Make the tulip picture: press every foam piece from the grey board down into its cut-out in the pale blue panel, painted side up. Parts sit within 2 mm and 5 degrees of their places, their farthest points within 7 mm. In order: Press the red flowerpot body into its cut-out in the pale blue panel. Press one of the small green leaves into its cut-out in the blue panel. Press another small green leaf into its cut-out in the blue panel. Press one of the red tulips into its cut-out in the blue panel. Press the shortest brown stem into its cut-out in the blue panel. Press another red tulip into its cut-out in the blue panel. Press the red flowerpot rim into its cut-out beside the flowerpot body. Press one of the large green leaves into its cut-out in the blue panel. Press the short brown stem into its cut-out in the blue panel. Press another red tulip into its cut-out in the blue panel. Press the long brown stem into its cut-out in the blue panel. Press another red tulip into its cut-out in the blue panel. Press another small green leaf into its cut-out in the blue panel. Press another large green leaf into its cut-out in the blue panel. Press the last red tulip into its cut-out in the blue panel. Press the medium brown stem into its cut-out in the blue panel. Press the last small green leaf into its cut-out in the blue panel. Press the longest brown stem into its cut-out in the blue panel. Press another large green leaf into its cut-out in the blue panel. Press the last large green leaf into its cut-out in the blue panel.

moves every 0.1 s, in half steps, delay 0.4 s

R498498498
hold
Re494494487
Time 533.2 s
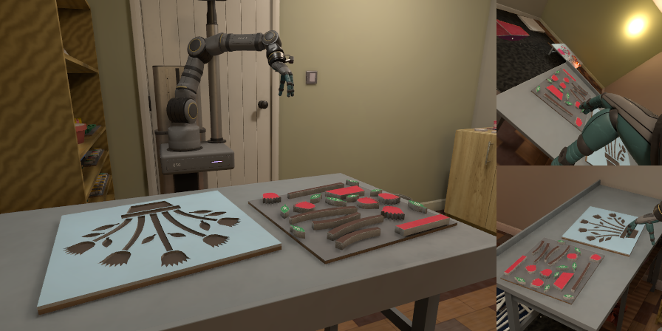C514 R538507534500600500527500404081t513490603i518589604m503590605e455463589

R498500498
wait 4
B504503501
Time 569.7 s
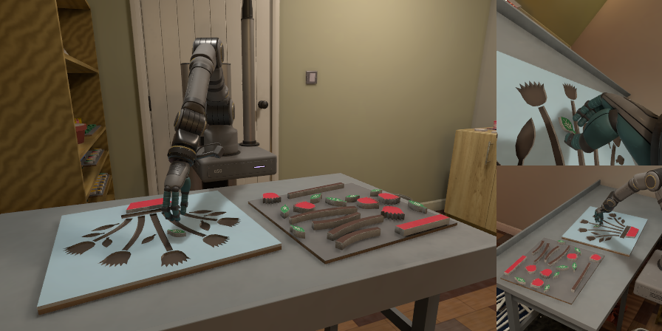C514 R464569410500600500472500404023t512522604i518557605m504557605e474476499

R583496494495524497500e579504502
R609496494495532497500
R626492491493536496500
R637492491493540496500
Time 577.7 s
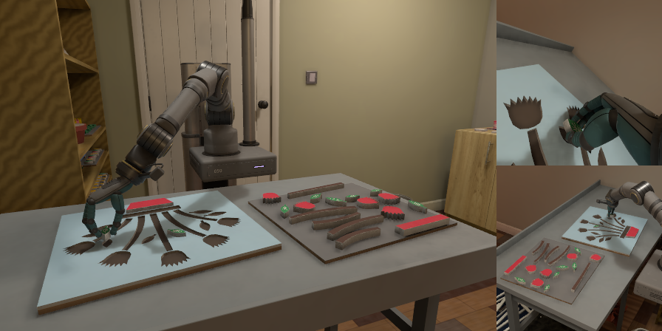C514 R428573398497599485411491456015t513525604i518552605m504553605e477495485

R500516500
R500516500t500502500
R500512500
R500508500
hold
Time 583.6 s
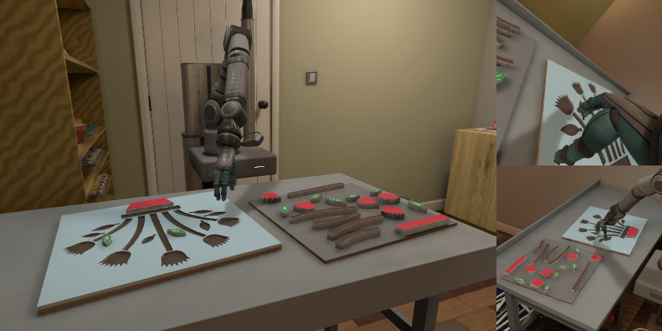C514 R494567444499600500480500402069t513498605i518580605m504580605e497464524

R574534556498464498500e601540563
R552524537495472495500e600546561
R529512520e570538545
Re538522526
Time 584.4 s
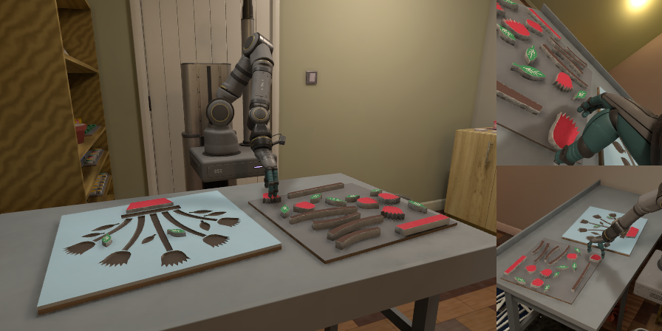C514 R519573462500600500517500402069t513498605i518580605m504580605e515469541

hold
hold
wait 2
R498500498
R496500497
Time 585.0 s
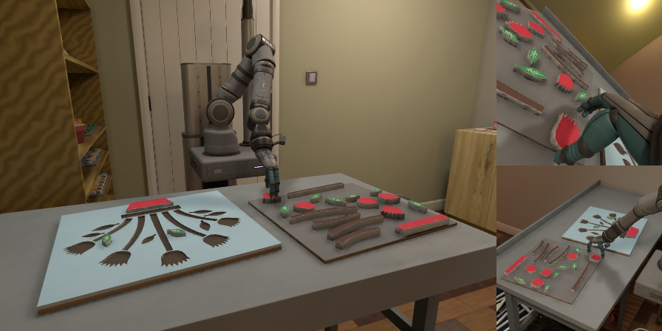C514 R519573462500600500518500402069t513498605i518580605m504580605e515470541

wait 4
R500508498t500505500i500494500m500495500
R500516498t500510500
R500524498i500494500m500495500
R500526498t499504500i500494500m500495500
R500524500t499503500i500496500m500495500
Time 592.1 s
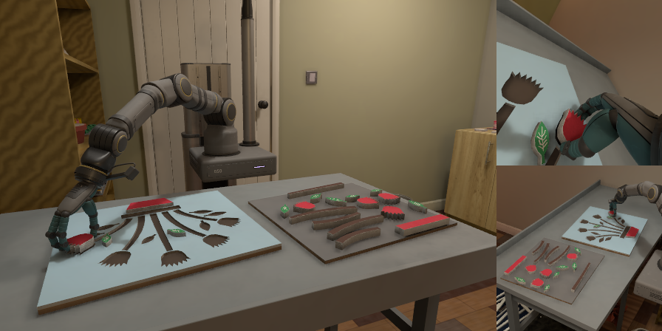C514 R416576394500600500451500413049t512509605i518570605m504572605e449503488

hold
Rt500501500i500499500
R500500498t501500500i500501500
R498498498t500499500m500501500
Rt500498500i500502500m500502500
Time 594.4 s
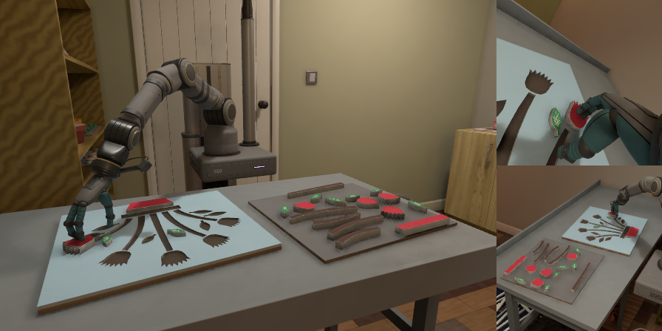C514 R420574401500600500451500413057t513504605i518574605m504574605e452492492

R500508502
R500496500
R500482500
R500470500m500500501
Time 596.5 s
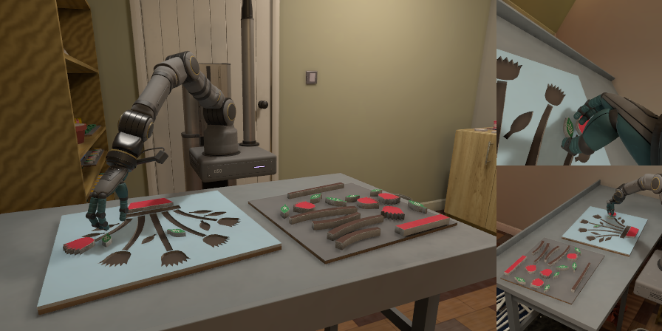C514 R436569401500600500461500408032t513517605i518561605m503562605e457485495

R649496500500470498500t500503500i500499500
R649496500500472498500t499500500i500501500e542496496
R647496499500472500500t500499500i500501500
R647496499500472500500t500499500
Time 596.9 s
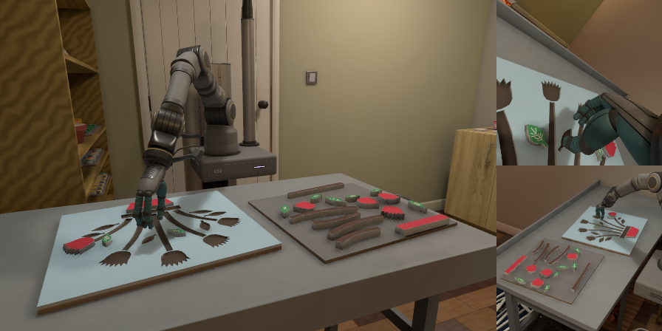C514 R458568401499600500476500403029t513518604i518559605m503560605e466481495

R647496499500470500500
R647496499500470500500
R647496501500470500500
R647496499500470500500
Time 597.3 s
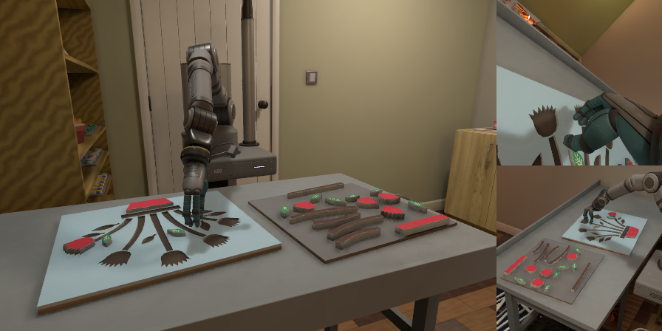C514 R481568401500600500491500400028t513519605i518560605m504560605e473481494

R647496499500470498500
R647496499500470498500
R647496499500472498500
R647498499500472500500
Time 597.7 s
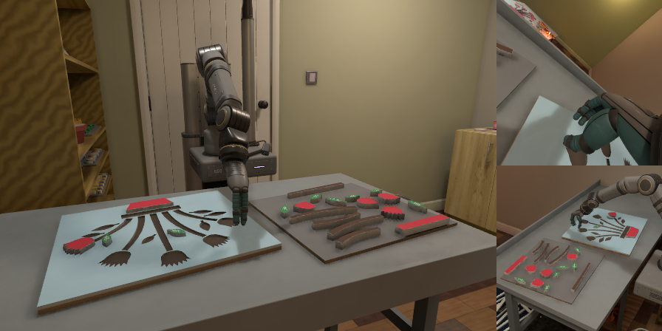C514 R504567401499600500507500400028t513519605i518560605m504560605e480483492

R647504501500472500500
R645510501500470500500
R636520501498472498500
R624528501498474498500
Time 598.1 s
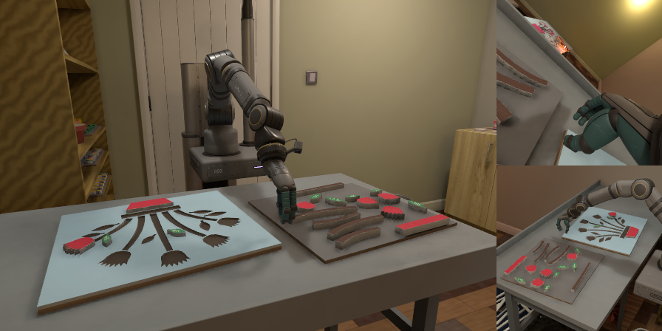C514 R527567401500600501523501403028t513519605i518560605m504560605e487489489

R598530500498480500500
R569526500500484500500
R539518500
hold
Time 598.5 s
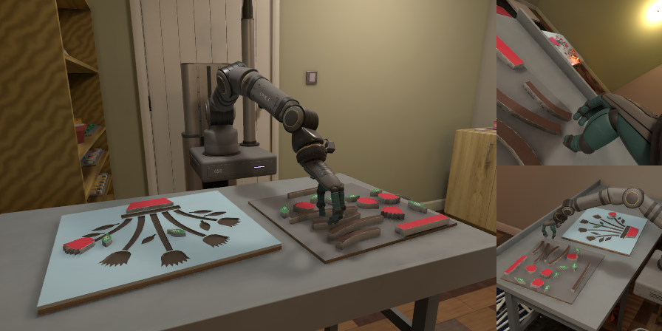C514 R550569401500600501538501407028t513519605i518560605m504560605e497501486

hold
hold
R500498500
hold
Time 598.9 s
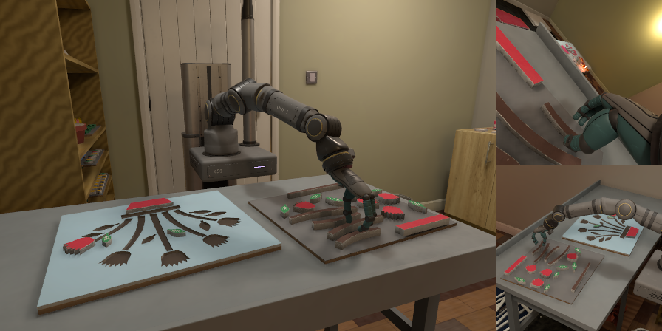C514 R561573401499600501545501411028t513519605i518560605m504560605e503510485

hold
R500506500t500503500i500497500m500498500
R502514500498502500500t500509500i500492500m500492500
R502522500t500503500i500497500m500499500
R500526500t500503500i500499500m500499500
R498522500t500503500i500496500m500497500
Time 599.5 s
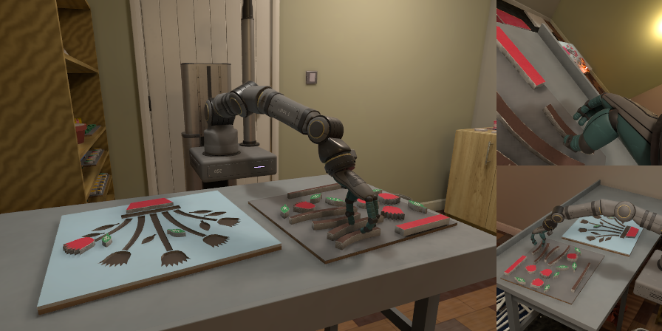C514 R562573401500600500546501411027t513519605i518559605m504559605e503510485

R498518500t500504500
Rt500505500i500495500m500495500
Rt500501500i500499500m499500500
Rt500503499i500498499m500500499
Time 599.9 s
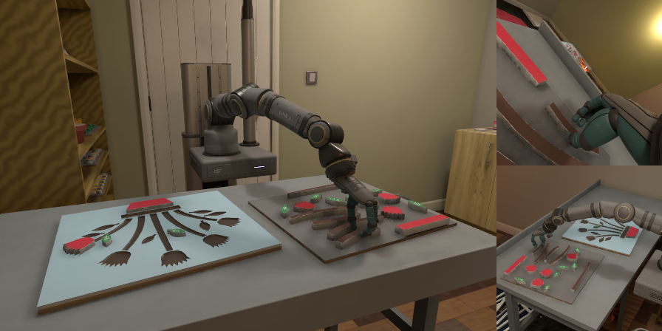C514 R562577401500600500545500411018t513525605i518555605m504556605e503512485

hold
Rt500503499i500497499m500499500
hold
hold
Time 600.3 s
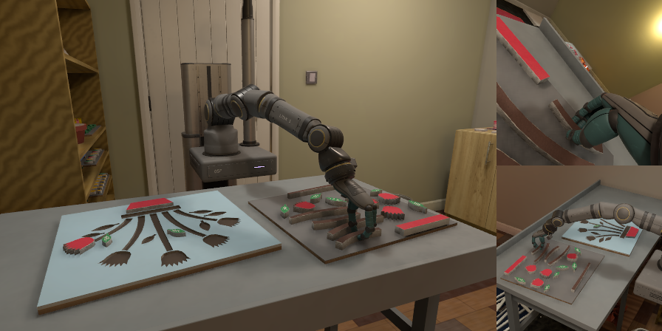C514 R562578401500600500545500411012t513528605i518551605m503553605e504512485

Rm500499500
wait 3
R498484502
R496466501500502498500
R482446500500510498500
R465436503500522500500e478436508
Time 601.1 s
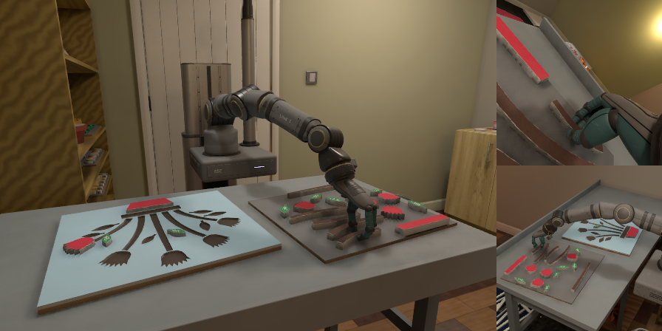C514 R562578401500600500545500411010t513528604i518550605m503552605e504512485

R440440506500534500500
R419452508500544500500
R402470509500550500500
R394482509500552500500
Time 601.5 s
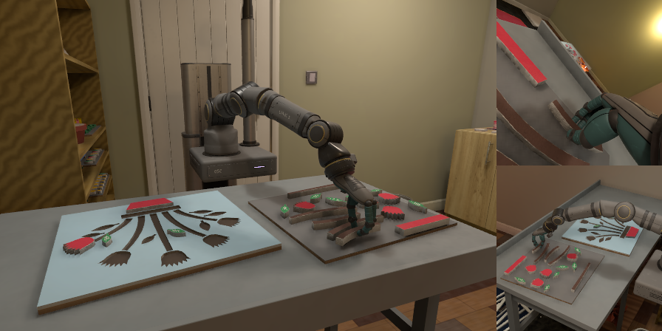C514 R561573401500600500543500410010t513528604i518550605m503552605e502507486

R390492508500552500500
R390496510500552500500
R392498511502552500500
R392498511502552500500
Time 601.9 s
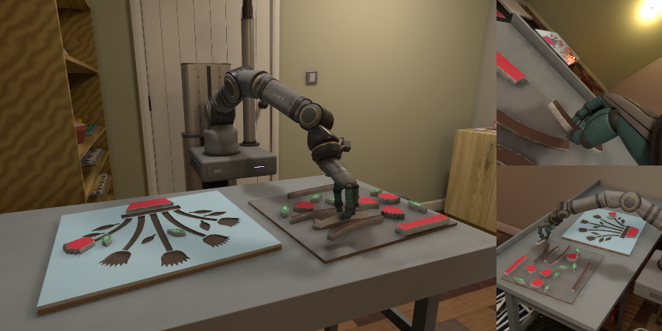C514 R549566402500600499521499402010t513528604i518550605m503552605e498494489

R392498509502552500500
R392498509500552500500
R392500511500552502500
R392500511500552502500
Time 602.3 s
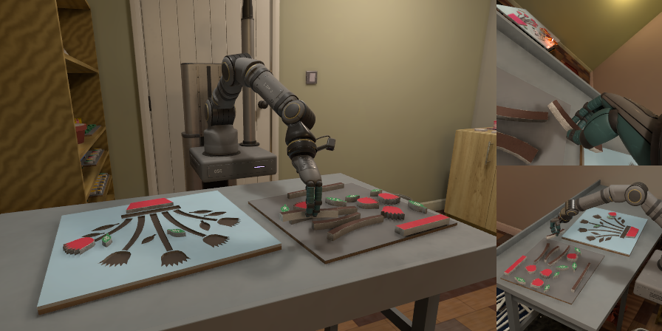C514 R532565403501600500493500400010t513528604i518550605m503552605e496486493

R392500511500552502500
R392498509500554500500
R392498509500552500500e482494498
R392498509500552500500e478498496
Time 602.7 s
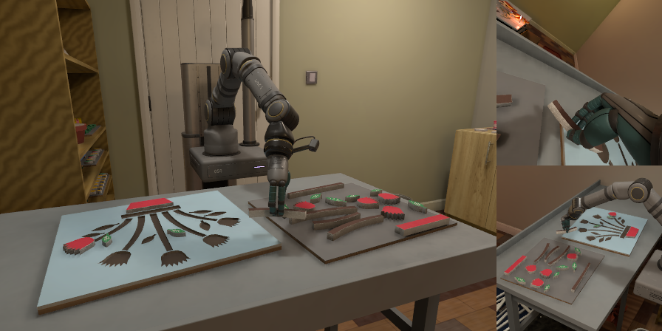C514 R515565405500600500466500406010t513528604i518550605m503552605e495483496

R392500511502552500500
R392500511502552500500
R394500509500552500500
R394500509500552500500
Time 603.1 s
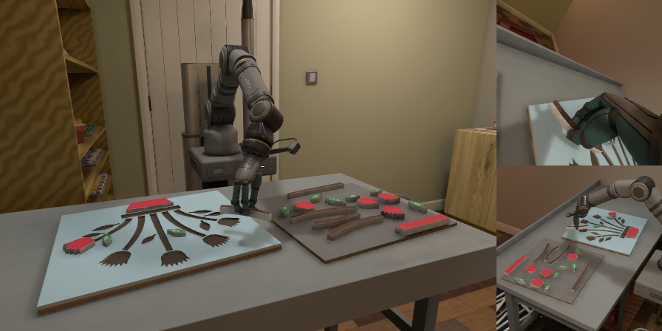C514 R499565406500600499441500419010t513528604i518550605m503552605e493481496

R394500509500552500500
R392500511500552500500
R392500511500552500500
R392498511500552502500
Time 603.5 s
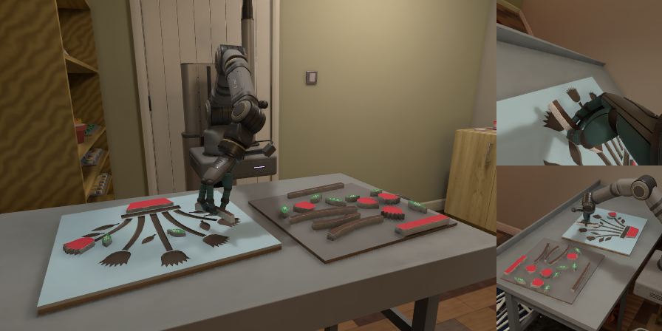C514 R482565408500600500421500439010t513528604i518550605m503552605e490482495

R394498509502552502500
R394500509500552502500
R394500509500552500500
R394500509500552500500
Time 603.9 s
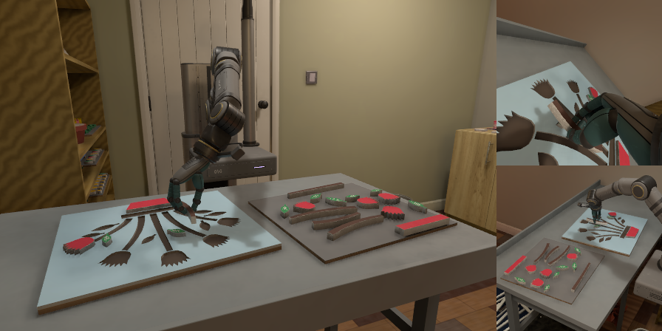C514 R465565409501600499407500464010t513528604i518550605m503552605e486484492

R394504511500552500500
R394510511500552500500
R402522509500548500500
R413530509500544500500
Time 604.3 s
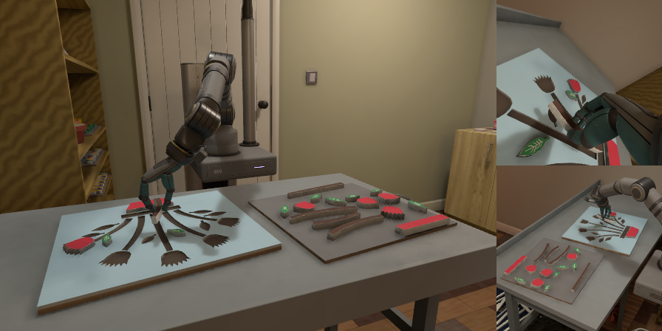C514 R449566411500600499400500491010t513528604i518550605m503552605e481490488

R433538507500534500500
R454538505500522500500
R475528503
hold
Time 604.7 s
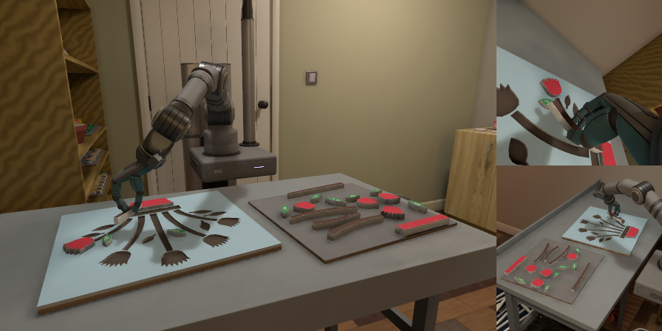C514 R433567412500600500402500519010t513528604i518550605m503552605e474499483

hold
hold
hold
hold
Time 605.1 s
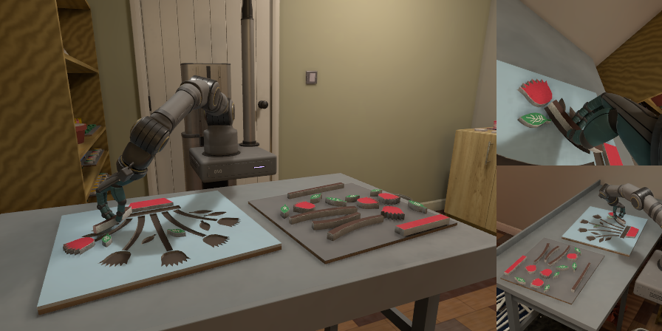C514 R425573413500600500405500531010t513528604i518550605m503552605e470506481

hold
R500504498502504500500
R500510498506506499500
R498516500
R500516500504504499500
R500516500
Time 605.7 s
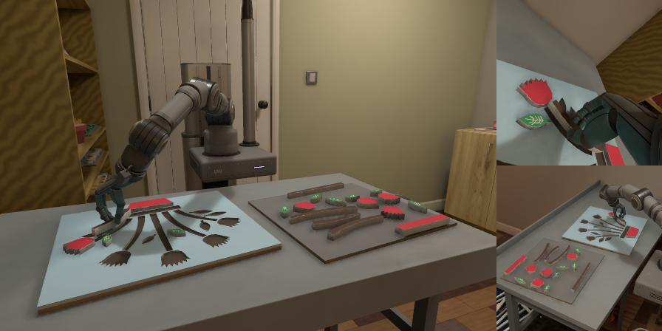C514 R425573413500600500405500531010t513528604i518550605m503552605e470506481

R500512500
hold
R500504500
hold
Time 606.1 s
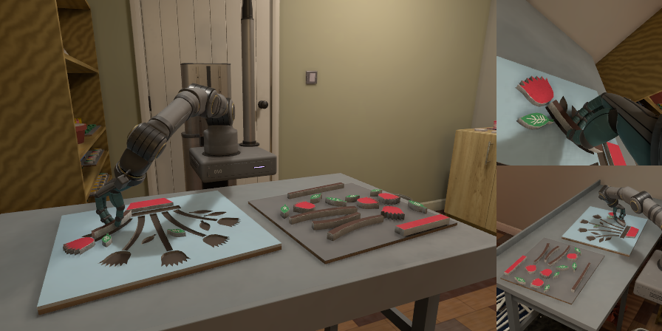C514 R425575413500600502406500533010t513528604i518550605m503552605e469512480

hold
hold
hold
hold
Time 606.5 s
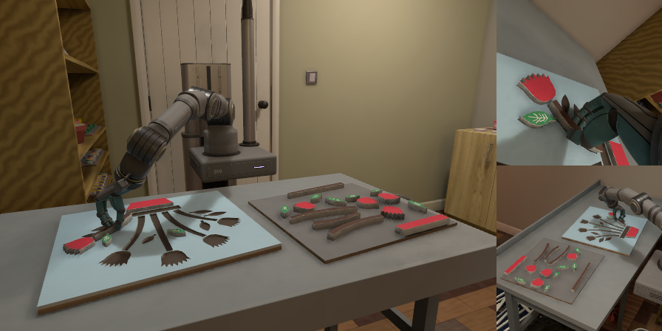C514 R425577413500600502406500534010t513528604i518550605m503552605e469512480

R500502500
hold
hold
Rt501501500i500499500
Rt500499500i500500501
